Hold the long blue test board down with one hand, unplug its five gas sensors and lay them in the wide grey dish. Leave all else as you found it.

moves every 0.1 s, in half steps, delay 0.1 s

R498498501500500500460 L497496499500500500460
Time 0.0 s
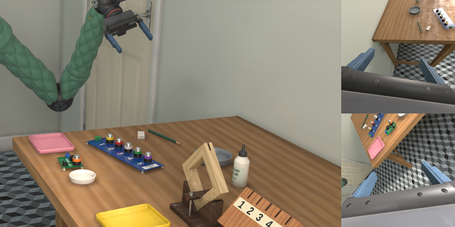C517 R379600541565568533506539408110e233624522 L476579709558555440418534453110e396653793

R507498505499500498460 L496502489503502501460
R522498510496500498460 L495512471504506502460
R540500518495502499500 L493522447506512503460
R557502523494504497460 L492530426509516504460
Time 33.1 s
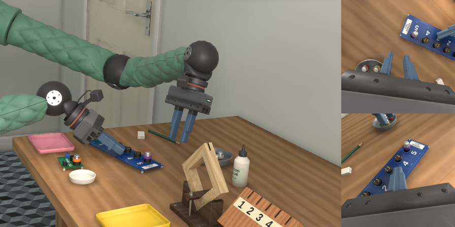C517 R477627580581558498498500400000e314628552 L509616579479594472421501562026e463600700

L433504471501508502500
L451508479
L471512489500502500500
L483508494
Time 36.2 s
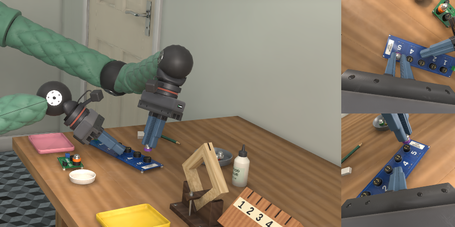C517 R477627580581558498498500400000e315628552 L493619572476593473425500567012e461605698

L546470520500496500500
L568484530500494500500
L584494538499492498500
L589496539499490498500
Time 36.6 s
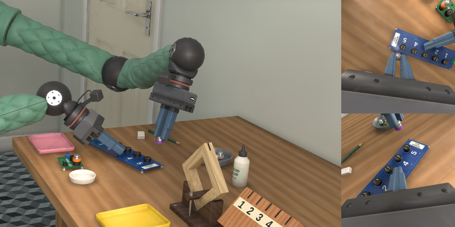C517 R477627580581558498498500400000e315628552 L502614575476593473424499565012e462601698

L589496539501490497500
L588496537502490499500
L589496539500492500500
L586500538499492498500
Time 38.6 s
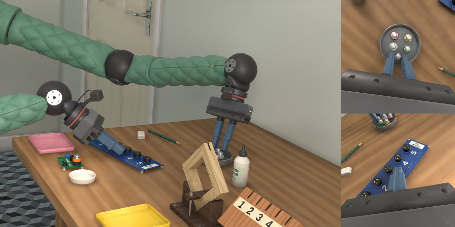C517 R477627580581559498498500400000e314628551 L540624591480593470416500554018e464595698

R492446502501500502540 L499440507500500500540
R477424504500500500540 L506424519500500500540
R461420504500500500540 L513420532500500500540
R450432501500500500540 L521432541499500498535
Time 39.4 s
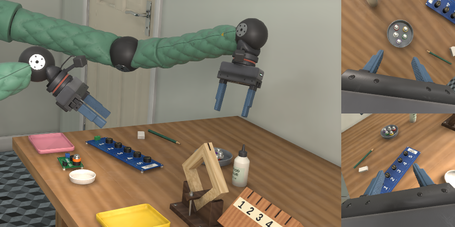C517 R465606581580560498498500400070e311621544 L546602601481593470416500554070e467584701

R491494500
hold
hold
hold
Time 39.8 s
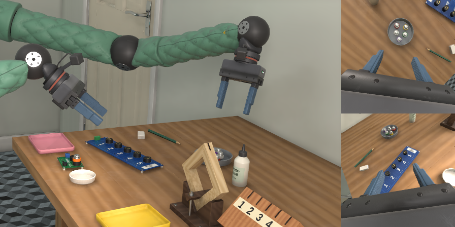C517 R464605580580560498498500400070e310621543 L547601603481593470416500554070e467583702

hold
hold
hold
hold
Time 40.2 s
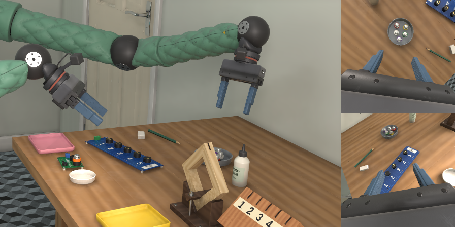C517 R464605580580560498498500400070e310621543 L547601603481593470416500554070e467583702

hold
hold
hold
hold
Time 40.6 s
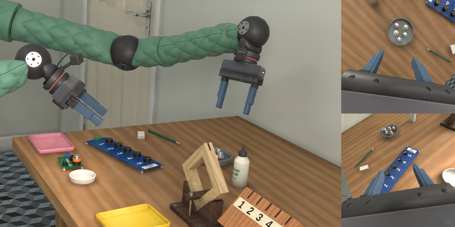C517 R464605580580560498498500400070e310621543 L547601603481593470416500554070e467583702

done
